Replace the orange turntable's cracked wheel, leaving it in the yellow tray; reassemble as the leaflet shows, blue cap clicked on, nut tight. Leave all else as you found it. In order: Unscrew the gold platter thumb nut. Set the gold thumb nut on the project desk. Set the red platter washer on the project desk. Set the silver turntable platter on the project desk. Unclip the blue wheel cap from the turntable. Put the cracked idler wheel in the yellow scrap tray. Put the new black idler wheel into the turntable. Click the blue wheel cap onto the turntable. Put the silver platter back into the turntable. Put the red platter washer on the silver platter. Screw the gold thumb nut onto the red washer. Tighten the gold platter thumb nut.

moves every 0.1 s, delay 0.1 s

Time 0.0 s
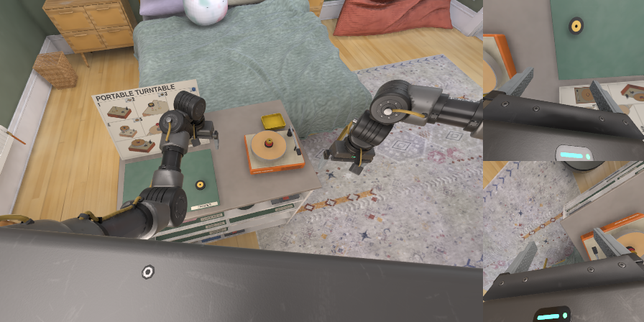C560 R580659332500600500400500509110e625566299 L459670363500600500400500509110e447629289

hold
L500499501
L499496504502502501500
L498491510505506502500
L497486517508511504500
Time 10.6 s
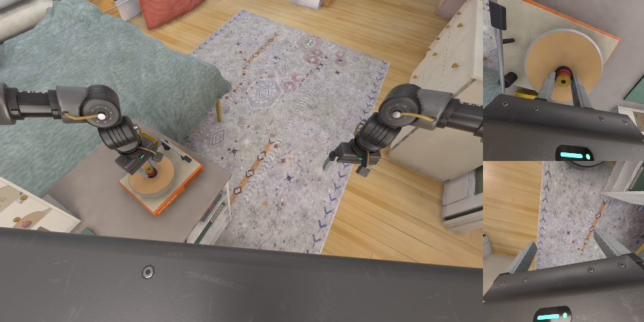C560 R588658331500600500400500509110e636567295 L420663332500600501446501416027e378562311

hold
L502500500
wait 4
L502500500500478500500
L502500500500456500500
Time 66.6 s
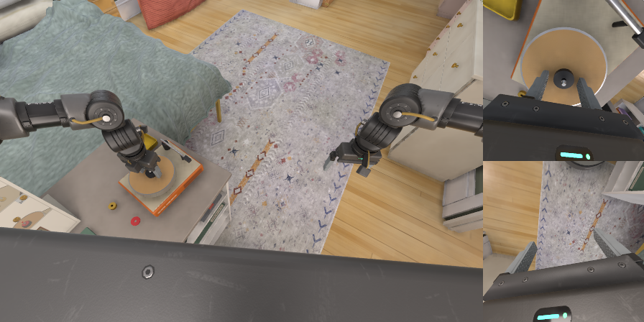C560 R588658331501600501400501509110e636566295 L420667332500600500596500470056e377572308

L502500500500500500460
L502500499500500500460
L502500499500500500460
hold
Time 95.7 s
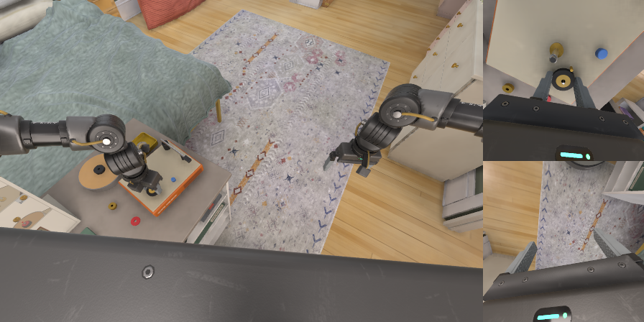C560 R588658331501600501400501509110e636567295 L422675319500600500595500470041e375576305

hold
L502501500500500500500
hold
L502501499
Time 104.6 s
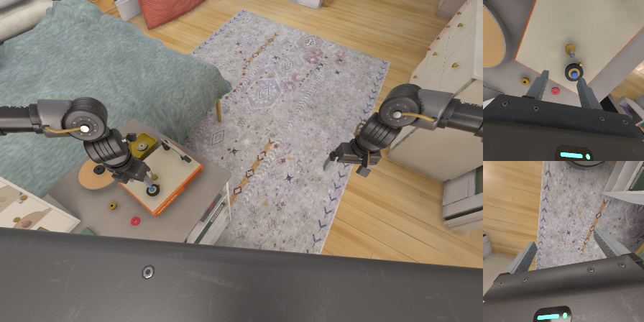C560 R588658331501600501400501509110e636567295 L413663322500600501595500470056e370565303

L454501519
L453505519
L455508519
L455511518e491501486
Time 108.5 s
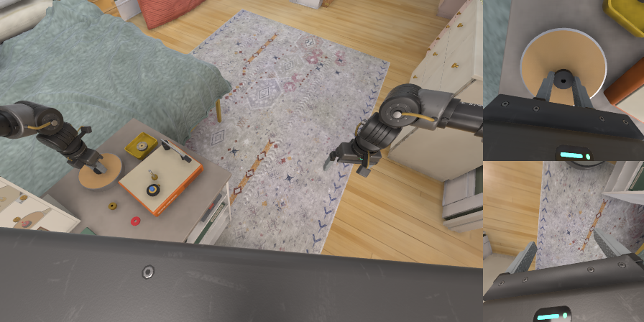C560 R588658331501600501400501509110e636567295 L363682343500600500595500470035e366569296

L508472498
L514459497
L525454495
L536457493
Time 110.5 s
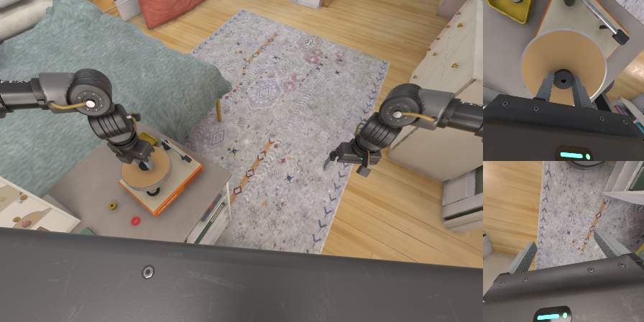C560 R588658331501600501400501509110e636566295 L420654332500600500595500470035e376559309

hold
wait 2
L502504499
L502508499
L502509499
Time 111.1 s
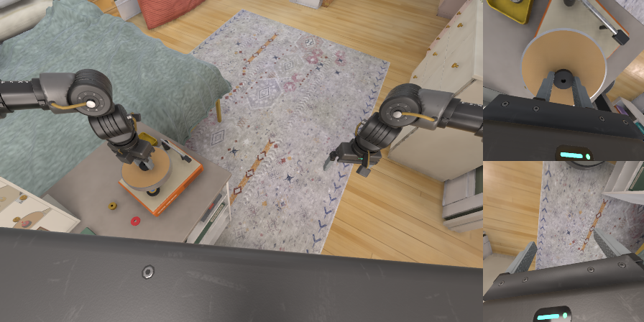C560 R588658331501600501400501509110e636566295 L420654332500600500595500470035e376560309

L502507500
L503504499
L503502499
hold
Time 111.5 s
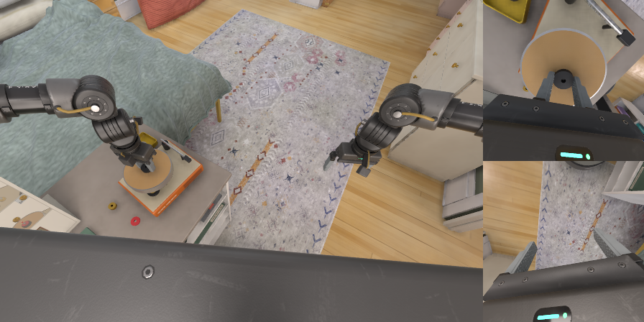C560 R588658331501600501400501509110e636566294 L420658332500600500595500470035e376562309

hold
hold
L502505499
L502510499
L502513499
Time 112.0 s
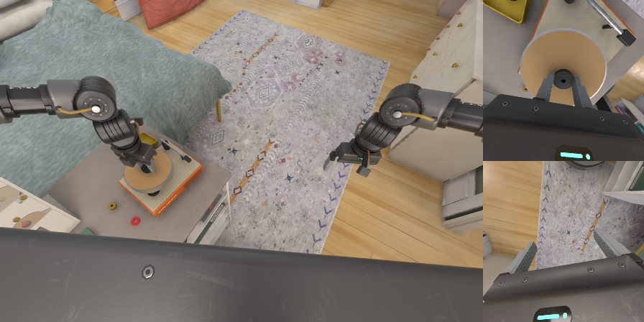C560 R588658331501600501400501509110e636566295 L420659332500600500595500470035e376562309

L502512500
L502511500
L502509499
L503508499
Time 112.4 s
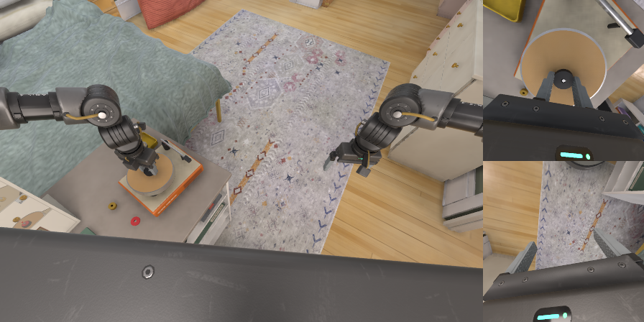C560 R588658331501600501400501509110e636566294 L420664332500600500595500470035e377566309

L503507499
L502504500
L502502500
hold
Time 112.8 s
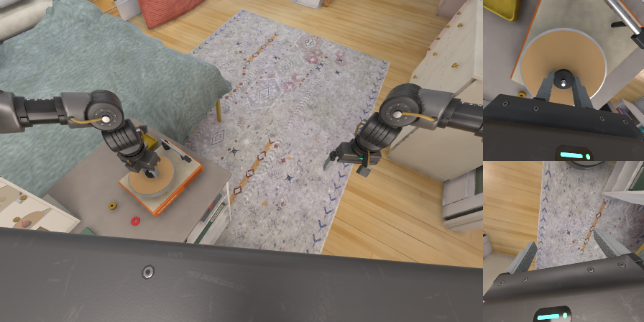C560 R588658331501600501400501509110e636566295 L420667332500600500595500470035e378568309

hold
L502502499499500500521
hold
hold
L502502499500500500500
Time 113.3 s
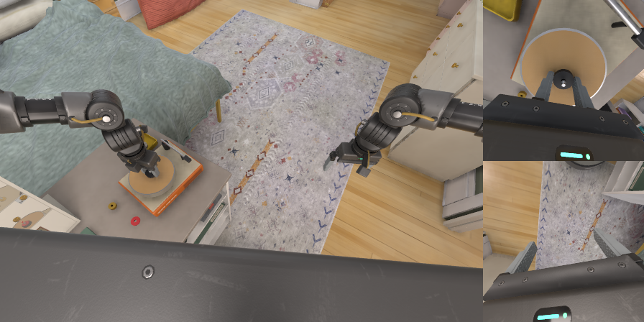C560 R588658331501600501400501509110e636566295 L420667332500600500595500470045e378568310

hold
hold
L502495499
L502485499e487488490
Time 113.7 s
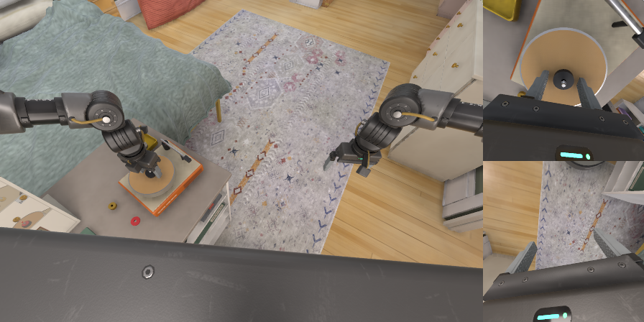C560 R588658331501600501400501509110e636566295 L420668332500600500595500470056e378568310

L501479494500500500492
L498481485
L492488470
L486497456
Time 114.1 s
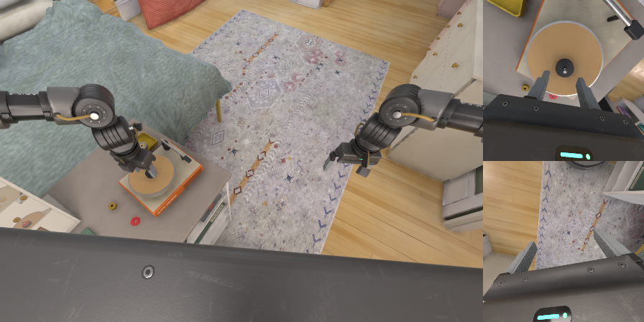C560 R588659331501600501400501509110e636567294 L419660328500600501595500470048e375563308

L483508448
L484517448
L486526452
L489534459
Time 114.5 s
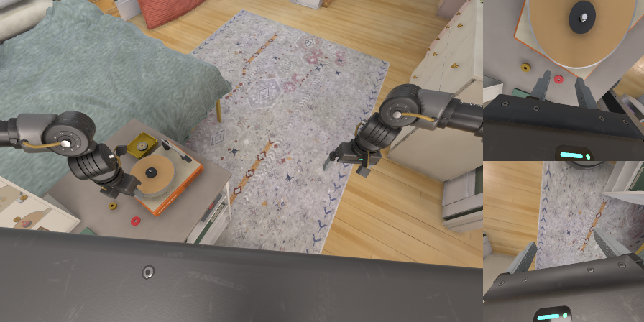C560 R588658331501600501400501509110e636567295 L411664307500600501595500470048e365565296

L492539468
L495539479e488512475
L498532488
L501521495
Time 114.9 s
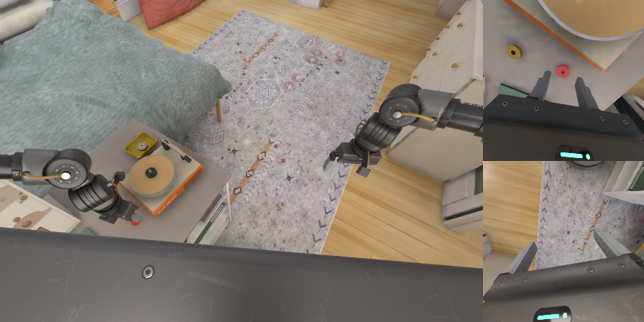C560 R588658331501600501400501509110e636567295 L407680295500600500595500470048e361572288

L502512498
L503506500
L503503499
hold
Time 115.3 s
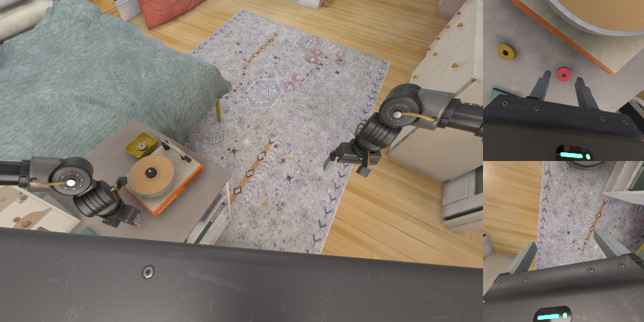C560 R588658331501600501400501509110e636567295 L406685295500600500595500470048e362575287

L503501500
hold
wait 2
L503507500
L503513500
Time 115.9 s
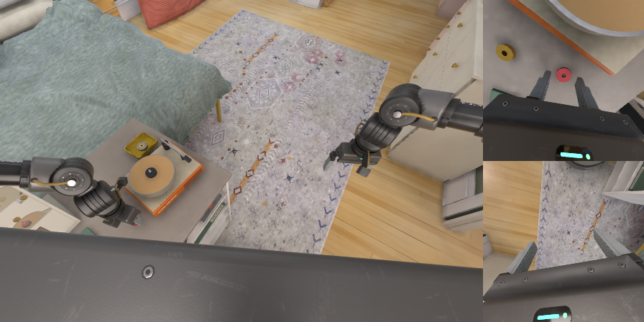C560 R588658331501600501400501509110e636567295 L406685295500600500595500470048e362576287

L502510500
L502505500
hold
hold
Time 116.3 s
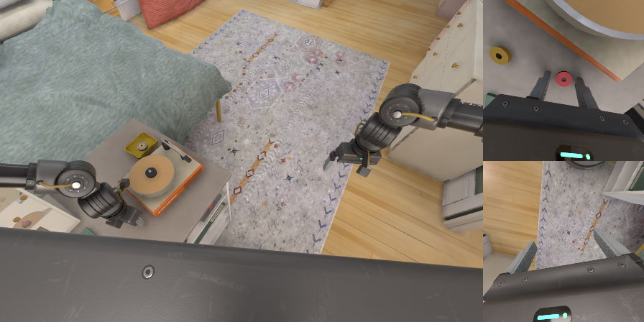C560 R588658331501600501400501509110e636567295 L406689295500600500595500470048e363578287

L503500499499499500460
L503500500499499500460
L503500500500500500460
L502500500500500500466
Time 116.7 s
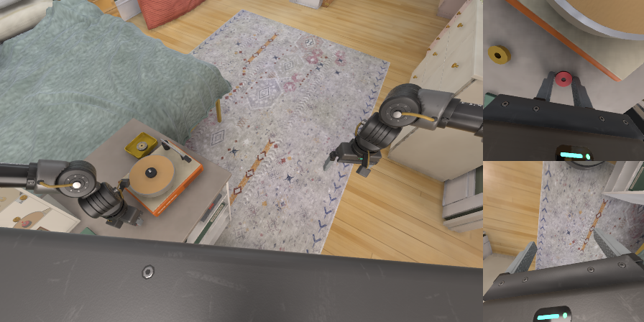C560 R588658331501600501400501509110e636567295 L406689295500600500596500470029e363578288

L502500499
hold
hold
hold
L503495500
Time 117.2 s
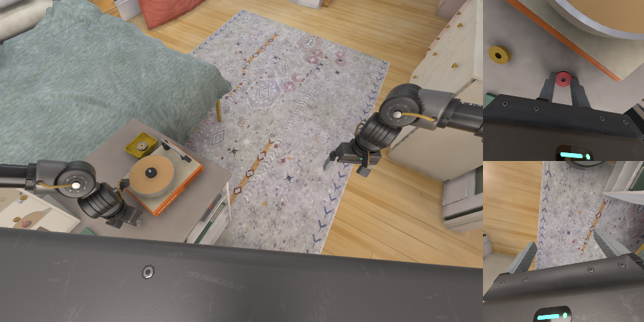C560 R588658331501600501400501509110e636567295 L406689295500600500596500470029e362578287

L503487500
L504474502
L506463506499500501500
L509457515
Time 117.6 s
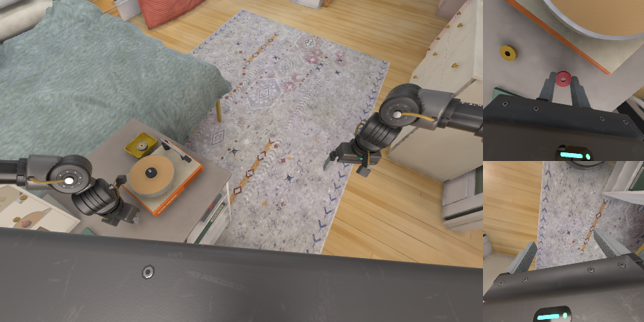C560 R588658331501600501400501509110e636567295 L407681296501600501596500470029e361575287

L512458523
L515462531e500477508
L518467537
L519474542
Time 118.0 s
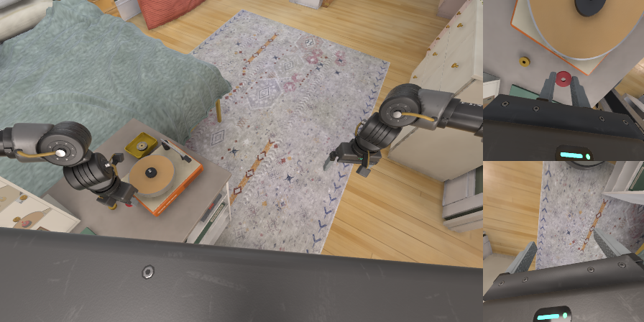C560 R588658331501600501400501509110e636567295 L411664307500600500595500470029e363566293

L519480544
L518488542
L516495538
L513503530
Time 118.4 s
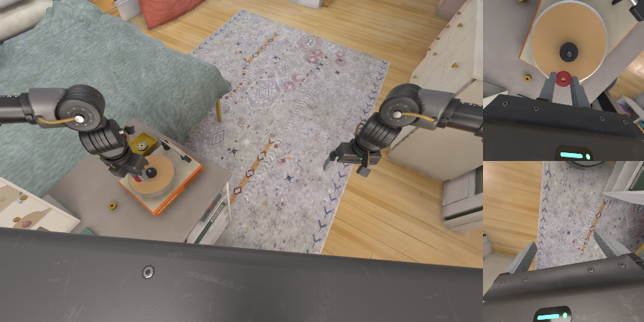C560 R588658331501600501400501509110e636567295 L417656324500600500595500470029e371561304

L510509521
L506510510
L503508503
L502505499
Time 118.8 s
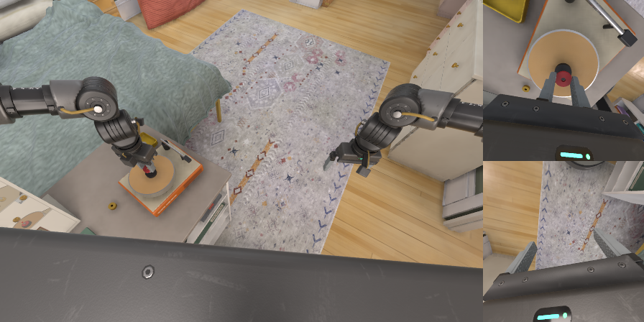C560 R588658331501600501400501509110e636566294 L420659332500600500595500470029e377563310

L502504499
hold
hold
hold
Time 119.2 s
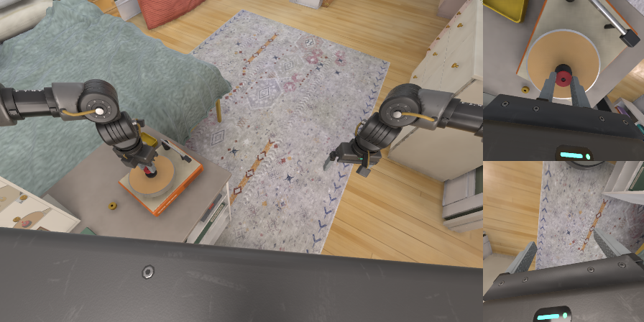C560 R588658331501600501400501509110e636567295 L420660332500600500595500470029e377564310

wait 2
L502506499
L502511499
L502512500e490503490
L502509500
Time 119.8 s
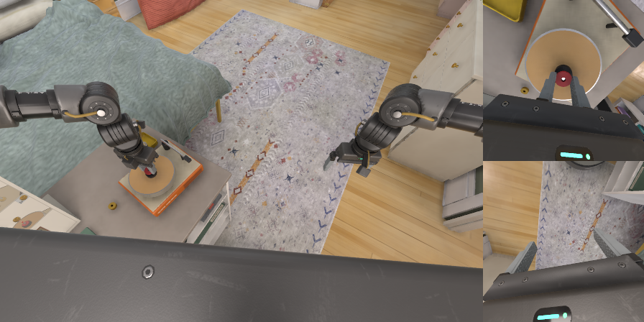C560 R588658331501600501400501509110e636567295 L420663332500600500595500470029e377565310

L503505500
L503503499
hold
hold
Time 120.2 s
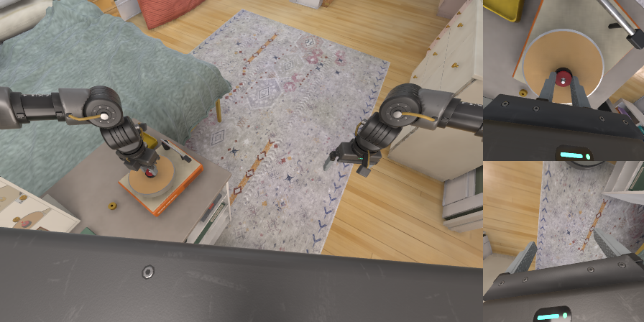C560 R588658331501600501400501509110e636566295 L420665332500600500595500470029e378565310

L502501500500500500519
hold
hold
hold
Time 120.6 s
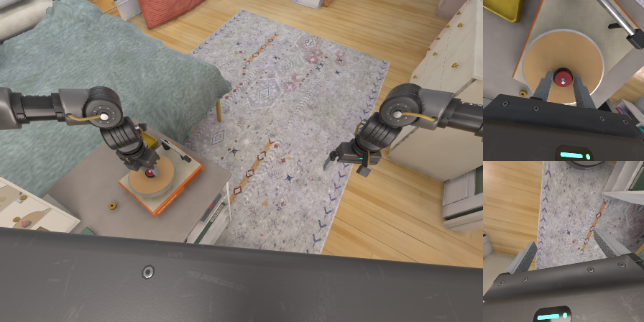C560 R588658331501600501400501509110e636566295 L420665332500600500595500470047e378565310

L502499499
L502493499
L501486498500499500494
L497484491500492500500
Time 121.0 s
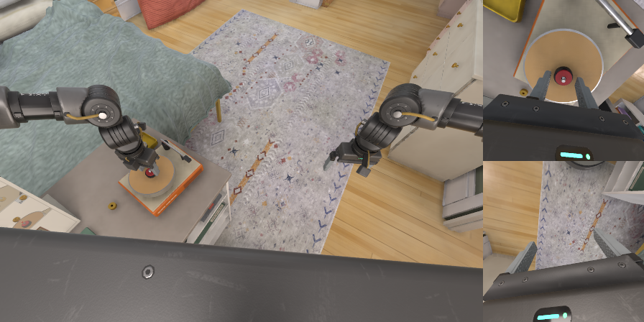C560 R588658331501600501400501509110e636566295 L420663332500600500595500470048e377565310

L491486481499485500500
L480491472499482500500
L470496466500481500500
L464504464500481500500
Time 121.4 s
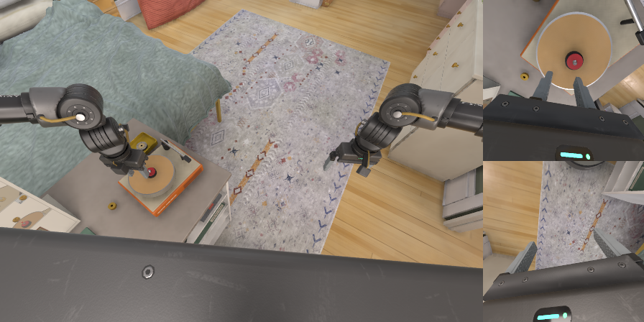C560 R588658331501600501400501509110e636566294 L413658323500600500600500491042e370562304

L462510466499481500500
L463517471499481500500
L464523476499481500500
L467530482500481500500
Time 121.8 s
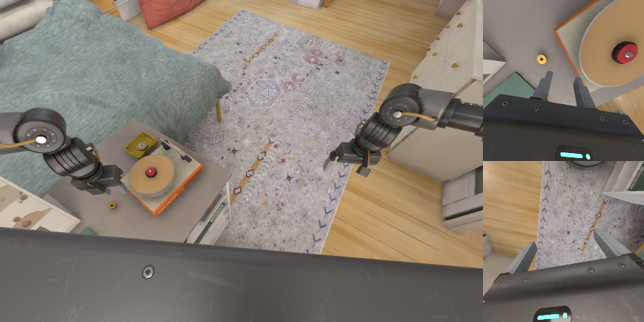C560 R588658331501600501400501509110e636566295 L397663311500600500598500519042e358562286

L472535488500481501500
L480534495500481501500
L487530501500481500500
L494521503500481500500e501505500
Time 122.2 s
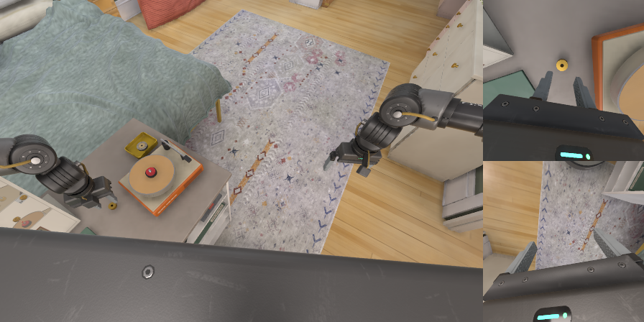C560 R588658331501600501400501509110e636566295 L385677307500600500589500546042e354565277

L499513502500482500500e501504500
L502507502500489500500
L502504500500496500500
L502502500
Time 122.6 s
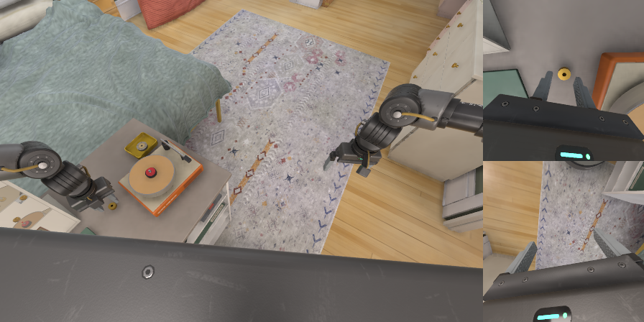C560 R588658331501600501400501509110e636567295 L383682308500600500578500563042e355567278

hold
hold
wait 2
L502506500
L502512501
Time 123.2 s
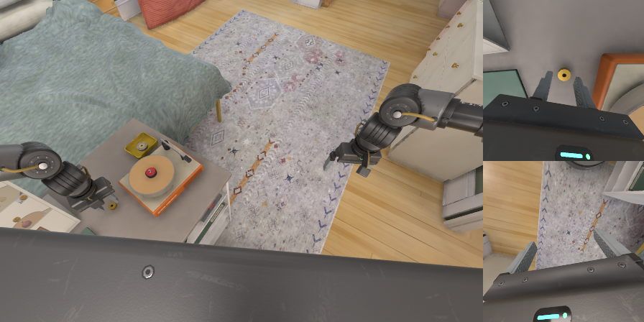C560 R588658331501600501400501509110e636567295 L383682308500600500578500563042e355567278

L502514500
L502511500
L502506499
L503503499
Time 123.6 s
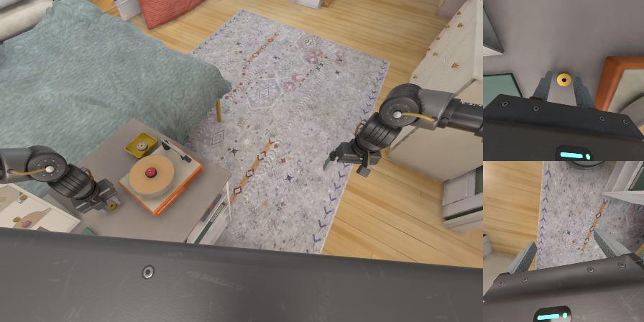C560 R588658331501600501400501509110e636567294 L383687308500600500578500563042e356570280

L503502499
hold
hold
L502500500499500500460
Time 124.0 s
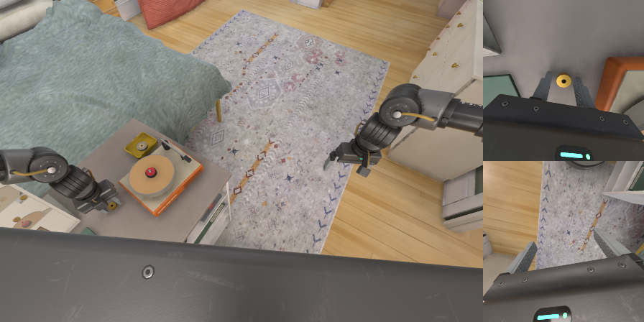C560 R588658331501600501400501509110e636567295 L383688308500600500578500563042e356571280

L502500499499500500460
L503500499500500500464
hold
hold
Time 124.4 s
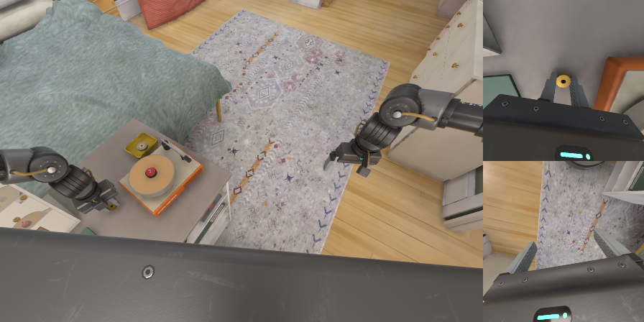C560 R588658331501600501400501509110e636567295 L383688308500600500578500563025e356570280

hold
hold
L502500500
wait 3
L502495499
L503488500500498500500
L506477502500492500500
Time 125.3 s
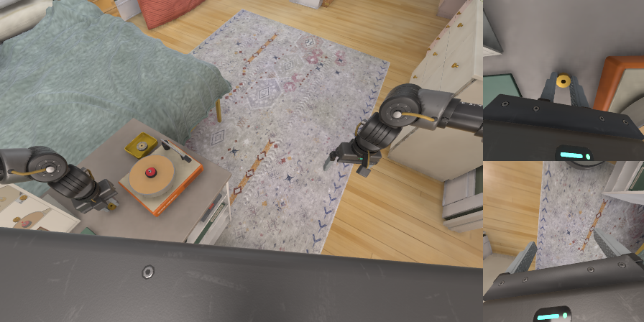C560 R588658331501600501400501509110e636567294 L383686308500600500578500563025e356570280

L510468505499485500500
L518464510499481500500
L525464514499481500500
L530467517499481500500
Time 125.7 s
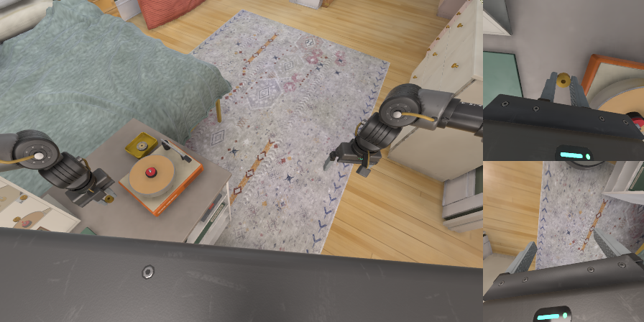C560 R588658331501600501400501509110e636567295 L388673311500600501563499578025e355565279

L533470520499481500500
L535474522499481500500e510493521
L537477522499481500500
L538480523499481501500
